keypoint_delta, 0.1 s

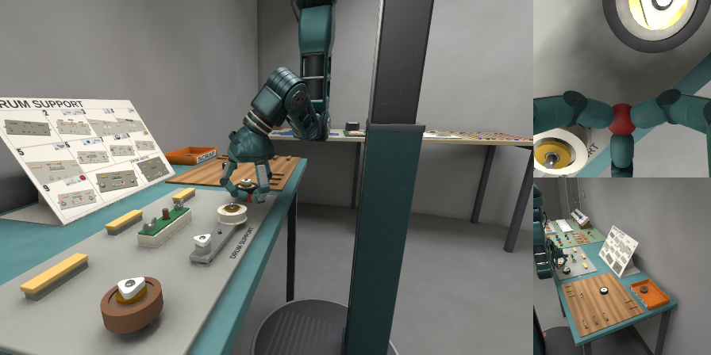R -33 203 522, 0 100 0, 100 0 -7, 16, tips 0 -16 135, 14 8 136, -14 8 136. Base. Camera 234, 0 28 96, 100 1 0

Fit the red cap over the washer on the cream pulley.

R487470478515499500485499502t500521482i472484470m528484470
